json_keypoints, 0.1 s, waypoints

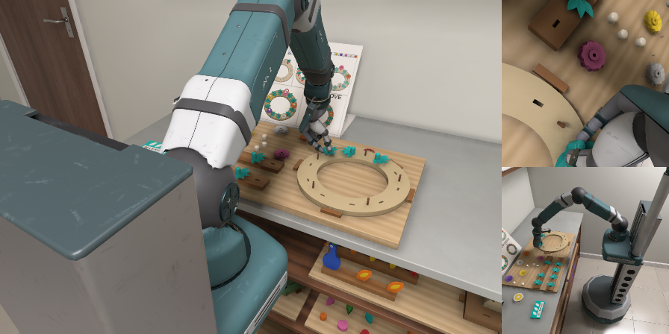R 660 53 59, 9 -58 -81, 20 81 -55, 3, tips 16 34 124, 16 60 125, 7 44 64. Base. Camera -195 -259 595, 69 46 -56, 54 -84 -3
{"arm": {"points": [649.1, 122.7, 156.2, 657.8, 44.1, 65.2, 662.5, 62.9, 52.4], "thumb": [16.2, 34.0, 124.4], "index": [16.0, 60.1, 125.5], "middle": [6.8, 44.2, 64.4]}, "base": [0.0, 0.0, 0.000]}

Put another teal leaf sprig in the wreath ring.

{"arm": {"points": [647.7, 120.0, 155.9, 657.8, 42.8, 64.1, 661.6, 59.0, 53.0], "thumb": [16.2, 35.0, 124.4], "index": [16.1, 58.0, 125.4], "middle": [6.7, 44.2, 64.3]}, "base": [0.1, 0.0, 0.001]}
